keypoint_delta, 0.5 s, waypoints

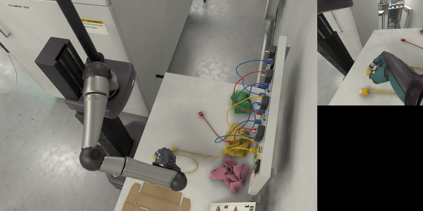R -193 1212 436, -67 71 22, 31 0 95, 0, tips 4 40 122, 16 56 125, 7 44 66, -9 41 58, -21 40 53. Base. Camera 1276, -12 85 51, 99 14 0

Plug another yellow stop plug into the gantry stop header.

R500499500500499500500499500t513520493i504478490m500501497r500500499l500502498 B500500500
